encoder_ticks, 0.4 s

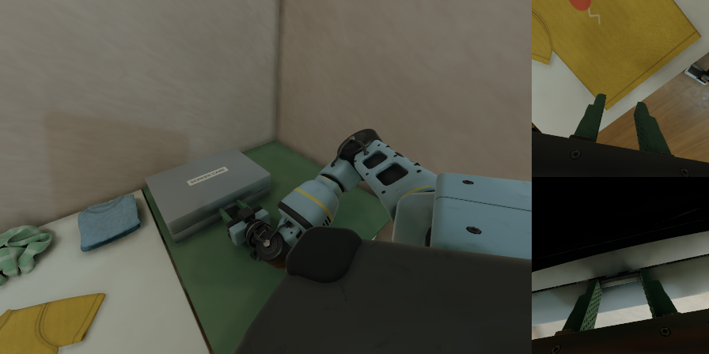R joints 107 63 -122 128 -28 -87 -61, 520 -339 831, 96 -25 -15, 25 97 0, 50. L joints 128 71 -85 132 90 -91 -9, 423 299 946, 21 0 -98, -92 -34 -20, 37. Torso joints 353. Base. Head -53 37. Camera 185 -70 1268, 48 -64 -60, -80 -60 0
3264,2763,657,3510,1730,1054,1349,50,3507,2850,1085,3549,3067,1007,1950,37,353,0,0,2048,1444,2471

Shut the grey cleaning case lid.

3264,2763,657,3509,1730,1055,1349,40,3507,2851,1085,3550,3067,1007,1950,37,353,0,0,2048,1445,2470
